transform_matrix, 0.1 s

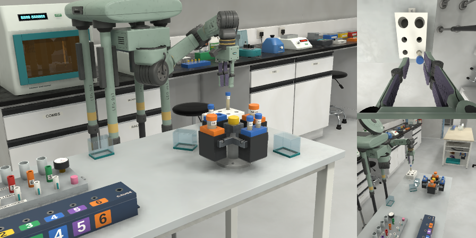R 454 214 967, 0 0 -100, -100 0 0, 31. Base. Camera 1645 -842 1302, -79 54 -29, 57 82 -4
matrix: 0.001 -1.000 0.001 0.454 -1.000 -0.001 -0.005 0.214 0.005 -0.001 -1.000 0.967; gripper: 0.031
base: 0.000 0.000 0.000

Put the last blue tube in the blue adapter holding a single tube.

matrix: 0.002 -1.000 -0.005 0.445 -1.000 -0.002 0.001 0.226 -0.001 0.005 -1.000 0.963
